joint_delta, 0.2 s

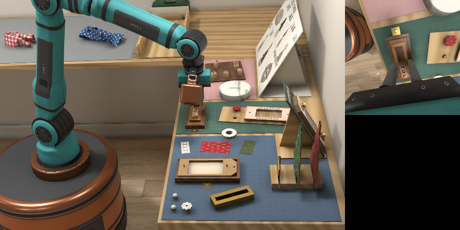R joints 14 8 101 0 71 70, 704 -163 862, 0 0 -100, 100 10 0, 29. Camera 982 -1813 1862, -18 83 -53, 98 17 -8

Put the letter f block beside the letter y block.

R451492502500507448500
